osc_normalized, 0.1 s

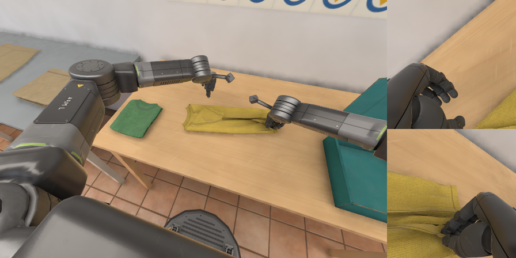R 589 -153 22, 0 0 -100, 95 -32 0, 0, tips 14 41 125, 22 51 126, 4 51 125, -13 47 121, -28 49 109. L 650 137 88, 9 -1 -100, -100 1 -9, 30, tips 15 -25 124, 21 -69 125, 4 -69 125, -13 -70 122, -28 -72 109. Base. Head 18 51. Camera 89 24 563, 56 20 -81, 32 -95 -2

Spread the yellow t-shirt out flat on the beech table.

[0.000, -0.001, 0.016, 0.000, 0.001, 0.035, 1.00, 0.000, 0.000, 0.000, 0.000, 0.000, 0.000, 0.000, 0.000, 0.000, 0.000, 0.000, 0.000, 0.000, 0.000, 0.000, 0.000, 0.000, 0.000, 0.000, 0.000, 0.000, 0.39, 0.000, 0.000, 0.000, 0.000, 0.000, 0.000, 0.000, 0.000, 0.000, 0.000, 0.000, 0.000, 0.000, 0.000, 0.000, 0.000, 0.000, 0.000, 0.000, 0.000]
